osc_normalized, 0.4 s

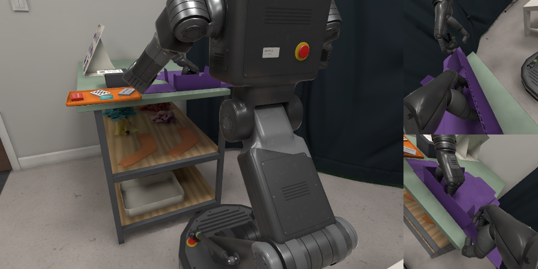R 443 -115 879, 1 13 -99, 93 36 6, 20, tips 16 21 106, 17 69 107, 6 44 75, -10 40 66, -21 39 60. L 490 44 837, 1 -1 -100, 3 100 -1, 48, tips 15 -1 126, 15 -82 129, 6 -45 63, -11 -42 56, -22 -42 51. Base. Camera -611 444 1148, 83 -35 -44, -38 -93 2

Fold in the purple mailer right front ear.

[0.017, 0.187, -0.151, 0.111, 0.044, -0.067, 0.78, 0.005, 0.061, -0.012, 0.015, -0.073, -0.020, 0.000, -0.001, -0.014, 0.000, -0.001, -0.012, 0.002, 0.000, -0.016, 0.000, 0.006, 0.000, 0.000, 0.000, 0.000, 0.43, 0.000, 0.000, 0.000, 0.000, 0.000, 0.000, 0.000, 0.000, 0.000, 0.000, 0.000, 0.000, 0.000, 0.000, 0.000, 0.000, 0.000, 0.002]
